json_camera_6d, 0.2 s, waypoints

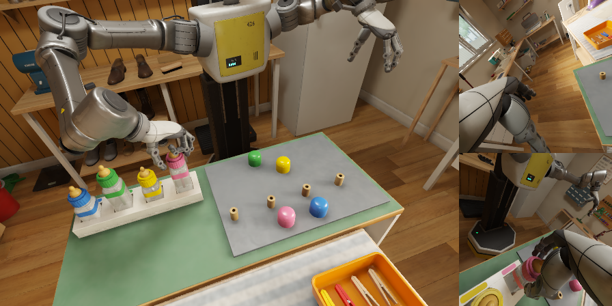R -152 13 634, 10 74 67, 71 -52 47, 58, tips 13 13 134, 25 88 135, 7 88 135, -11 43 70. L 440 -286 735, 10 74 66, -66 -45 60, 104, tips 9 10 133, 25 -112 135, 7 -113 135, -11 -113 131. Base. Camera 1413, -9 -74 -66
{"right": {"position": [-0.152, 0.013, 0.634], "rotation": [-0.695, -0.430, 0.576, 0.712, -0.518, 0.474], "gripper": 0.058, "thumb": [0.013, 0.013, 0.134], "index": [0.025, 0.088, 0.135], "middle": [0.007, 0.088, 0.135], "ring": [-0.011, 0.043, 0.070]}, "left": {"position": [0.440, -0.286, 0.735], "rotation": [-0.741, 0.499, -0.450, -0.664, -0.449, 0.597], "gripper": 0.104, "thumb": [0.009, 0.010, 0.133], "index": [0.025, -0.112, 0.135], "middle": [0.007, -0.113, 0.135], "ring": [-0.011, -0.113, 0.131]}, "base": [0.000, 0.000, 0.000]}

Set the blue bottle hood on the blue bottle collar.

{"right": {"position": [-0.150, 0.006, 0.627], "rotation": [-0.702, -0.425, 0.572, 0.706, -0.522, 0.478], "gripper": 0.057, "thumb": [0.013, 0.013, 0.134], "index": [0.025, 0.088, 0.135], "middle": [0.007, 0.088, 0.135], "ring": [-0.011, 0.043, 0.070]}, "left": {"position": [0.440, -0.285, 0.735], "rotation": [-0.741, 0.498, -0.450, -0.664, -0.449, 0.598], "gripper": 0.104, "thumb": [0.009, 0.010, 0.133], "index": [0.025, -0.112, 0.135], "middle": [0.007, -0.113, 0.135], "ring": [-0.011, -0.113, 0.131]}, "base": [0.000, 0.000, 0.000]}
